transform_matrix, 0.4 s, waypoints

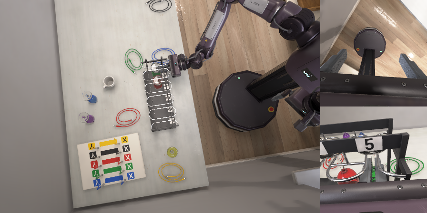R 537 -544 130, 81 -54 -21, -56 -83 0, 6. L 375 -30 475, 0 0 -100, 0 -100 0, 110. Base. Camera 778 -264 1220, -11 -11 -99, -73 68 0
right matrix: 0.175 -0.556 0.813 0.537 -0.116 -0.831 -0.543 -0.544 0.978 0.001 -0.209 0.130; gripper: 0.006
left matrix: 1.000 0.000 -0.002 0.375 0.000 -1.000 0.002 -0.030 -0.002 -0.002 -1.000 0.475; gripper: 0.110
base: 0.000 0.000 0.000

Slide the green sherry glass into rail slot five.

right matrix: 0.174 -0.556 0.813 0.537 -0.115 -0.831 -0.544 -0.545 0.978 0.001 -0.208 0.129; gripper: 0.021
left matrix: 1.000 0.000 -0.002 0.375 0.000 -1.000 0.001 -0.030 -0.002 -0.001 -1.000 0.475
